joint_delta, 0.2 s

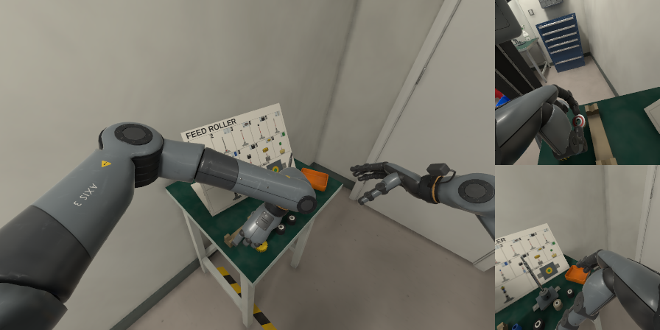R joints 5 54 7 102 -94 56 -152, 561 -250 186, 11 74 -66, 99 -15 0, 96, tips 17 -13 122, 29 106 123, 6 107 125, -18 107 121. L joints 90 28 -95 95 110 -100 -116, 452 58 42, 21 29 -93, 90 -43 7, 10, tips 18 -27 107, 25 -64 109, 6 -44 66, -13 -42 59. Torso joints 585. Base. Head 7 39. Camera 135 11 571, 77 10 -63, 13 -99 0

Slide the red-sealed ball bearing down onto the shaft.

R497497499499499497496500 L500499518441547492538497t500499499i500504498m500500501r500500501 T504 B500500500
